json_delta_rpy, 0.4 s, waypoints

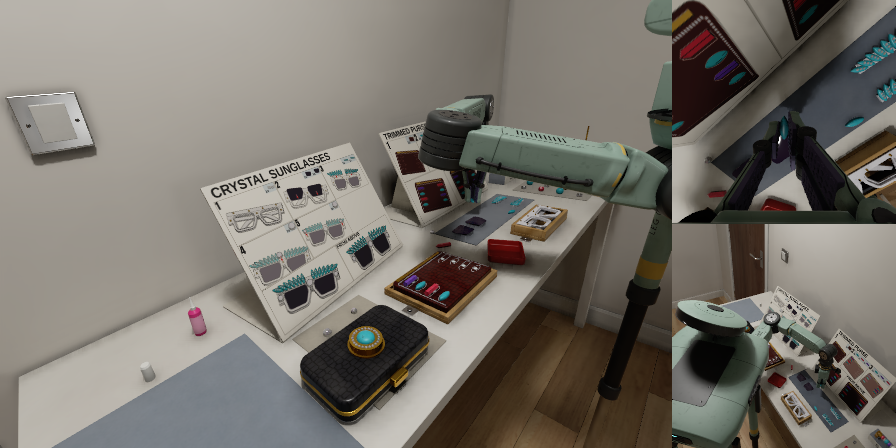R 399 -428 63, 0 0 -100, -100 -7 0, 10. Base. Camera 734 513 401, 7 -92 -39, -99 -4 -10

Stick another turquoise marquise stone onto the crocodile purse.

{"arm": {"position": {"x": 66.6, "y": 144.7, "z": 10.5}, "rotation": {"roll": 0.6, "pitch": 0.1, "yaw": -23.7}, "grip": 0.06}, "base": {"forward": 0.1, "left": 0.1, "turn_left": 0.0}}
